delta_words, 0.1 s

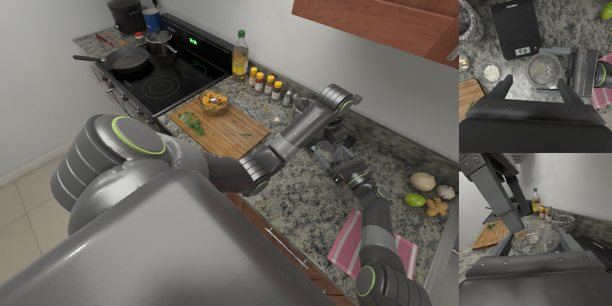R 356 563 417, -41 0 91, 91 0 41, 90. L 327 520 423, 30 95 13, 39 1 -92, 94. Camera 1631, 0 81 58, 100 0 0

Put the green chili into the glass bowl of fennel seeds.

R right 0 close 10 L left 41 away 29 tipnear 1 cw 4 tipleft 3 close 3
